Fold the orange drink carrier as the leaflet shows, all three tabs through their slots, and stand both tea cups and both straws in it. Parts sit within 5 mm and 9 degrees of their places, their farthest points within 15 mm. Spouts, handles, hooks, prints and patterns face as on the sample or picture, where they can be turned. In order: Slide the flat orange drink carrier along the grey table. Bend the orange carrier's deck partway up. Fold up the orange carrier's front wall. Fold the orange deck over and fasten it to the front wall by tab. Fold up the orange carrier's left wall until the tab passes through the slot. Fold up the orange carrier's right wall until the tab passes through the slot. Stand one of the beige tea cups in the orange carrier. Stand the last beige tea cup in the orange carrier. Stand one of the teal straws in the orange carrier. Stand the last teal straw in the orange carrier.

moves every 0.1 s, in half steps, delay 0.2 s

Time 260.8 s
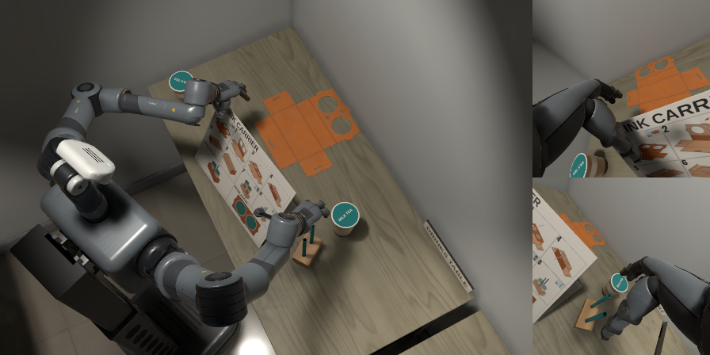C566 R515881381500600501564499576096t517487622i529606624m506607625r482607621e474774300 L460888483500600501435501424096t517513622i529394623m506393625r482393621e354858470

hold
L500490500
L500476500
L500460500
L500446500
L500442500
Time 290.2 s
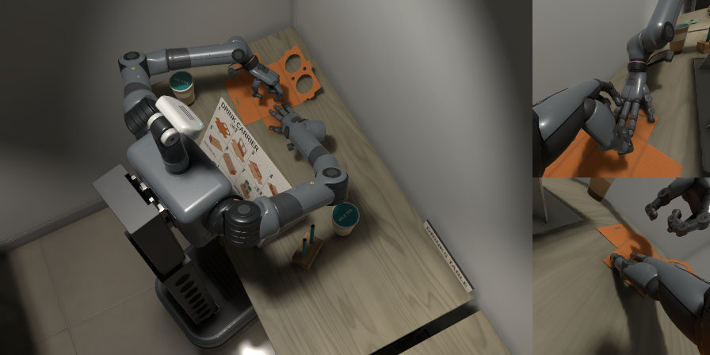C566 R501959499493599508443489581047t570588586i534646593m506656597r478648593e536866403 L487929517503593464402510518025t517482608i527425609m506456575r487460567e379874511

R546520486m500496506 L463486553513498498500t500500499i500502499m500501500e472470499
R549520486 L455490564515498497500t500494499i499508498m500500498r500500498e470470498
R550520488 L450496573517498496500t500499500i500501500m500499500r500500501e468474494
R542522491494500492500t505493504 L446504575518498494500t500496499i500504499m500500499r500500499
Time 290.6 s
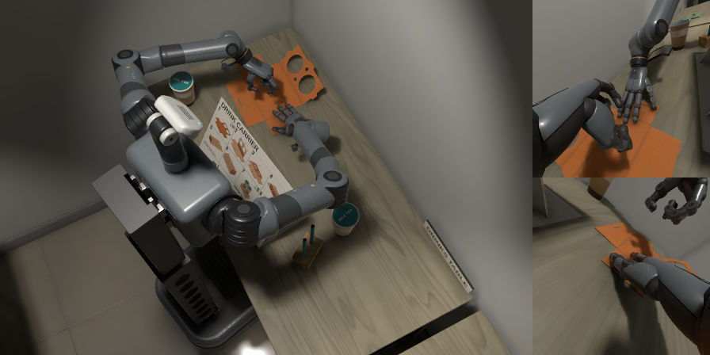C566 R504959499492599508442489581048t571587586i534646593m506657597r478648593e536868400 L482927523505595469402511518019t518478607i526429609m506457575r487460566e375870511

R528520492t505493504 L445512577520498496500t500502501i501496502m500500501r500500501
R519522493 L446524575520498496500m500500501r500500501
Rt504494504m500495506 L450534573520498496500i500497501
R514522493t503494504 L458540561515498497500
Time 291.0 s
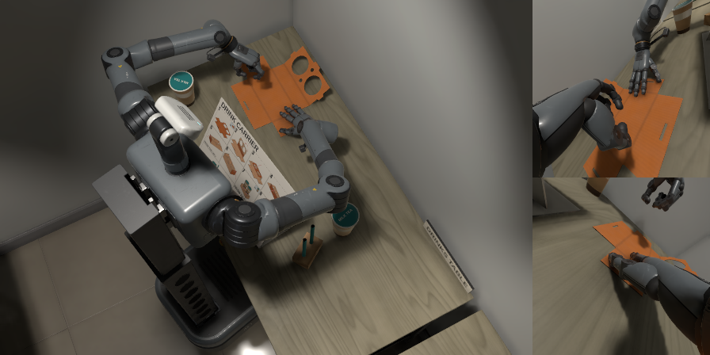C566 R511959498493599508442489581049t573586586i534646593m506657597r478648593e537870398 L469927541510598484402513518013t518475607i526433608m506456574r487460565e368865509

R514522493 L469546545513498498500
Rt504493504 L484552528508498499500
Rt502494504 L495556512e510522498
L502554501e511522496
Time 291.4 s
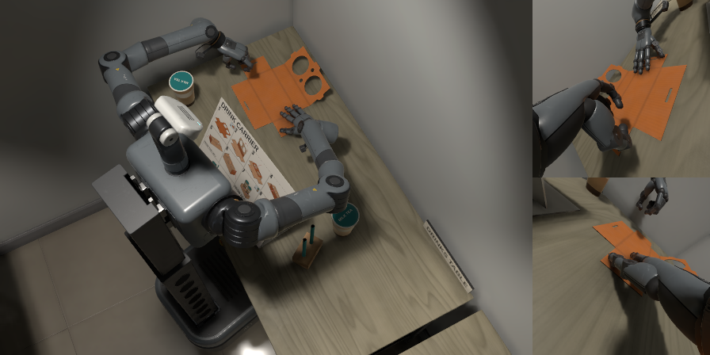C566 R511959498493599508442489581049t573586586i534646593m506657597r478648593e537870398 L459935555514599496403514518017t517477608i526430609m506456575r487460567e366869507

Rt501495504 L504540501e510518498
L504526501
Rm500495506
hold
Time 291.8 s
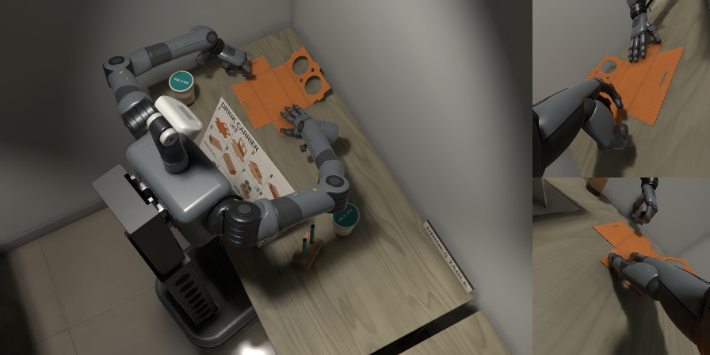C566 R511959498493599508442490581050t573585586i534646593m506657597r478648593e537870398 L458945556514599497403514518017t517477608i526430609m506456575r487460567e369874507

Rt501496504
L502502501500500500500
Rt500497504
hold
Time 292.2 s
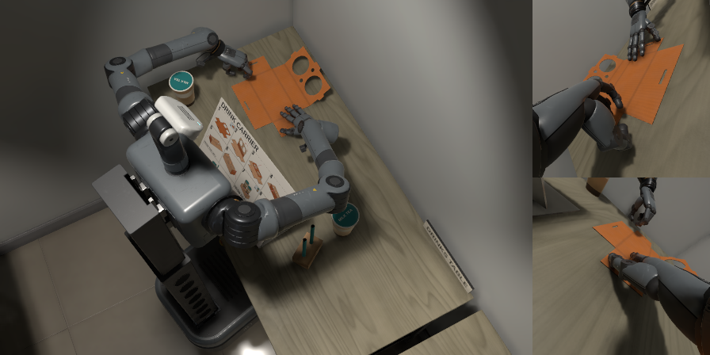C566 R511959498492599507442489581050t573585586i534646593m506656597r478648593e537870398 L459947556514599497403514518017t517477608i526430609m506456575r487460567e369874507

Rt499497504
hold
Rm500495506 L506502502
Rt499498503
hold
L503502503
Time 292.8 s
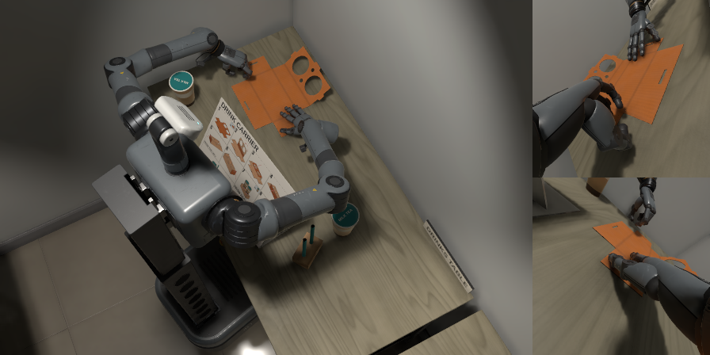C566 R511959498492599507442489581049t572586587i534646593m506656597r478648593e537870398 L458947556514599498403514518017t517477608i526430609m506456575r487460567e369874506

Rt499499503
L503502500
R515528495 L499508492
R515532495t498499502 L494516482
L497524485
L501528496
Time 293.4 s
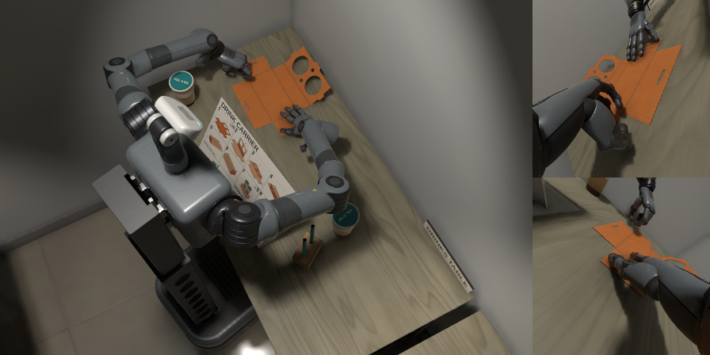C566 R511959498492599508442489581049t573586586i534646593m506657597r478648593e537870398 L458947554514599497403514518017t517477608i526430609m506456575r487460567e368874506

Rt498499503m500495507 L506526502
Rt497500503 L505520504
L504512501
hold
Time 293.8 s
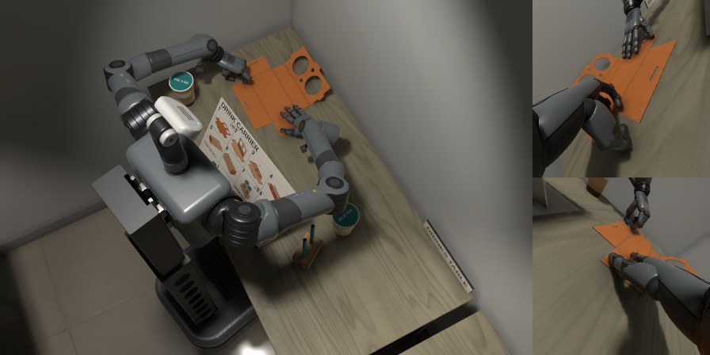C566 R511959498491599508442489581049t572586586i534646593m506657596r478648593e537871398 L458952553514599498403514518017t517477608i526430609m506456575r487460567e368876505

Rt498498504
Rt497498503
hold
L508508494
L510508485
